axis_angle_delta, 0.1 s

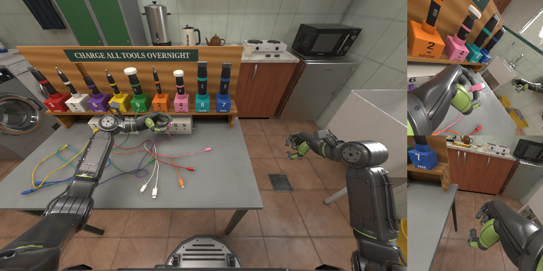R 448 -338 114, 17 43 -89, 96 -28 5, 17, tips 17 25 107, 17 69 107, 6 44 74, -10 40 66, -21 39 60. L 528 140 170, -31 -91 -29, -95 32 0, 5, tips 18 -32 107, 19 -60 109, 7 -45 63, -10 -43 56, -22 -41 51. Base. Head 0 46. Camera 103 -1 557, 69 0 -72, 0 -100 0

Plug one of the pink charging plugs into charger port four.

right position: 0.0 0.0 0.0; gripper: 1.7; thumb: 0.0 0.0 0.0; index: 0.0 0.0 0.0; middle: 0.0 0.0 -0.1; ring: 0.0 0.0 0.0; little: 0.0 0.0 -0.1
left position: -0.6 5.0 1.2; rotation: -0.49 0.15 0.86 7.6; gripper: 0.0; thumb: 0.3 -2.2 -1.4; index: 0.4 2.2 -1.5; middle: 0.0 0.1 0.1; ring: 0.0 0.1 0.0; little: 0.0 0.0 0.0
head: -0.1 -0.1
